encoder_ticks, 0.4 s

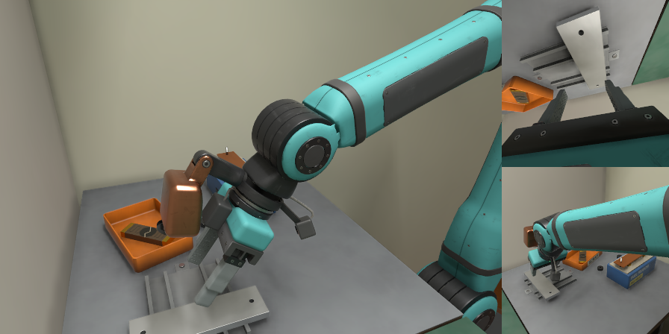R joints -30 -14 124 -7 36 11, 548 265 76, 52 22 -83, -40 92 -1, 71. Camera 436 609 402, 12 -90 -42, -99 -13 0
1704,1886,3461,1969,2460,2173,71

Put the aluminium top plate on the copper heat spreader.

1695,1904,3475,2017,2422,2100,71
